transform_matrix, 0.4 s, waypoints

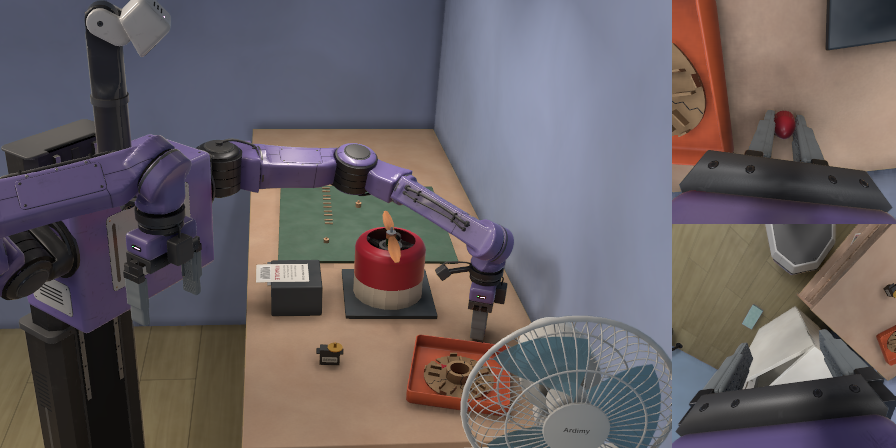R 375 -199 1137, 0 0 -100, 0 100 0, 94. L 590 469 814, 0 0 -100, -33 94 0, 27. Base. Camera 1163 -920 1803, -50 74 -45, 82 58 3
right matrix: -1.000 -0.002 0.002 0.375 -0.002 1.000 0.001 -0.199 -0.002 0.001 -1.000 1.137; gripper: 0.094
left matrix: -0.943 -0.333 -0.003 0.590 -0.333 0.943 0.001 0.469 0.002 0.002 -1.000 0.814; gripper: 0.027
base: 0.000 0.000 0.000

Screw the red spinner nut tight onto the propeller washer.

right matrix: -1.000 -0.002 0.002 0.375 -0.002 1.000 0.000 -0.199 -0.002 0.000 -1.000 1.137
left matrix: -0.685 -0.729 0.001 0.566 -0.729 0.685 0.001 0.471 -0.001 0.000 -1.000 0.948; gripper: 0.023
